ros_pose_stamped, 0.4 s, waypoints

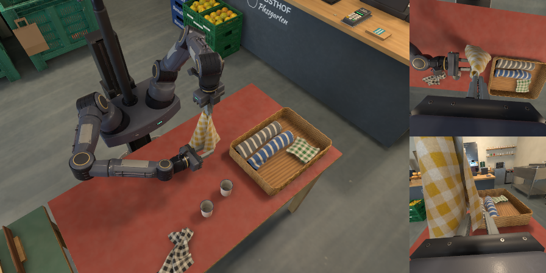R 553 106 223, 1 98 -21, 100 -1 0, 30. L 528 128 437, 0 0 -100, -3 100 0, 2. Base. Camera 1076 -299 1216, -48 35 -80, 61 80 -1
right_pose: {position: {x: 0.5526, y: 0.1060, z: 0.2231}, orientation: {x: -0.552, y: -0.548, z: -0.446, w: 0.443}}
right_gripper: {position: 0.0299}
left_pose: {position: {x: 0.5276, y: 0.1278, z: 0.4370}, orientation: {x: 0.017, y: -1.000, z: -0.001, w: 0.002}}
left_gripper: {position: 0.0021}
base: {forward: 0.0000, left: 0.0000, turn_left: 0.000}

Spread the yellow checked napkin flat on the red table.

right_pose: {position: {x: 0.5524, y: 0.1051, z: 0.2226}, orientation: {x: -0.552, y: -0.548, z: -0.447, w: 0.443}}
right_gripper: {position: 0.0178}
left_pose: {position: {x: 0.5283, y: 0.1274, z: 0.4368}, orientation: {x: 0.017, y: -1.000, z: -0.001, w: 0.002}}
left_gripper: {position: 0.0025}
base: {forward: -0.0001, left: 0.0000, turn_left: 0.000}
